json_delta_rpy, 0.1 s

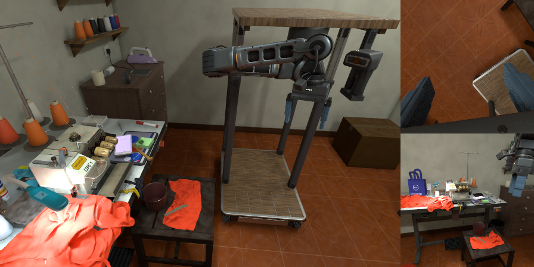R 676 -71 1036, 15 4 -99, -48 -87 -11, 94. Camera 1309 -358 1376, -84 -7 -54, -9 100 1

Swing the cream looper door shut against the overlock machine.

{"arm": {"position": {"x": 0.0, "y": 0.6, "z": 0.5}, "grip": 0.57}}
